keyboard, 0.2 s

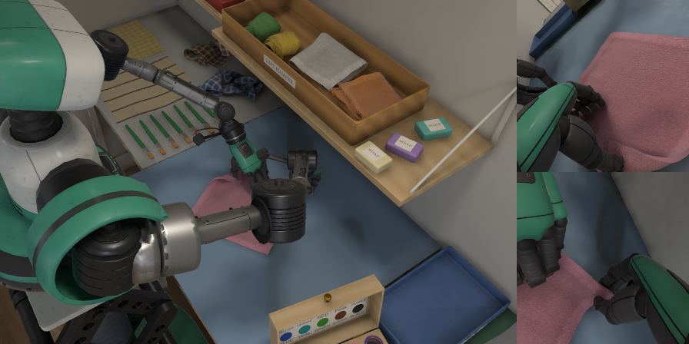R 116 1055 872, -6 99 -13, 28 14 95, 0, tips 16 43 122, 20 57 125, 4 56 124, -13 53 121, -27 55 109. L -25 1074 911, 0 100 1, -66 0 76, 77, tips 15 1 124, 21 -91 125, 4 -91 125, -12 -91 121, -27 -91 109. Base. Camera 1092, 1 75 67, 100 -1 0

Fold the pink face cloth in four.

L> a2 w2 z11 thumb 0 3 0 index 0 -3 0 middle 0 -2 0 ring 0 -2 0 little -1 -2 -1
